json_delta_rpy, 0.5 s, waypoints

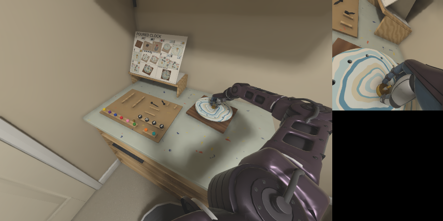R 392 -603 60, 0 1 -100, 97 -22 0, 9, tips 7 24 104, 18 54 105, 6 38 58, -9 35 52, -18 34 47. Base. Head -34 44. Camera 119 -50 530, 60 -40 -69, -56 -83 0

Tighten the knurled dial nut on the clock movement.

{"arm": {"position": {"x": -0.2, "y": 0.2, "z": 0.4}, "grip": 0.19, "thumb": {"thumb_x": 8.0, "thumb_y": -5.0, "thumb_z": 0.4}, "index": {"index_x": -6.4, "index_y": 6.5, "index_z": 0.3}, "middle": {"middle_x": 0.0, "middle_y": 0.0, "middle_z": -0.8}, "ring": {"ring_x": 0.0, "ring_y": 0.0, "ring_z": -0.1}, "little": {"little_x": 0.3, "little_y": 0.0, "little_z": 0.1}}, "base": {"forward": -0.1, "left": -0.1, "turn_left": 0.0}}
